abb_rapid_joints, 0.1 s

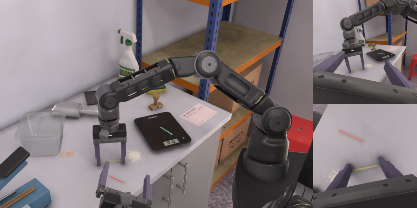R joints -6 49 12 67 -27 72 102, 616 -83 16, -2 5 -100, 97 23 -1, 75. L joints 62 43 57 97 33 69 45, 525 127 172, 8 -99 -7, -93 -5 -36, 110. Torso joints 530. Camera 412 804 861, 5 -83 -55, -100 -8 4
T_ROB_R: MoveAbsJ [-5.9,49.5,12.5,67.2,-27.3,71.6,101.9], vmax, fine, tool0;
T_ROB_R: g_MoveTo 75.2;
T_ROB_L: MoveAbsJ [62.4,43.4,56.7,97.4,32.8,68.7,44.6], vmax, fine, tool0;
T_ROB_L: g_MoveTo 110.0;
Set_torso [529.9];

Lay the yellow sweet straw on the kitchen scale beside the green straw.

T_ROB_R: MoveAbsJ [-5.8,49.5,12.4,67.6,-27.3,71.3,101.9], vmax, fine, tool0;
T_ROB_R: g_MoveTo 72.2;
